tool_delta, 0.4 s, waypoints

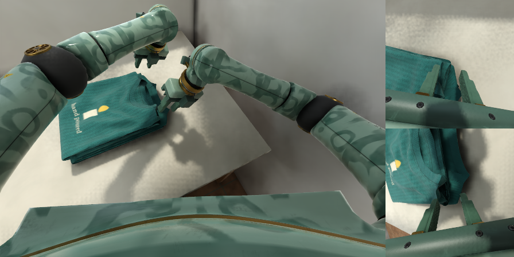R -83 418 298, -58 81 -3, 74 54 40, 39. L -194 412 501, -53 82 21, 80 40 44, 37. Base. Camera 1310, 0 89 47, 100 0 0

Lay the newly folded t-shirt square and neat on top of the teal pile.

R505493484495499498500 L507496491497501498503 B500500500
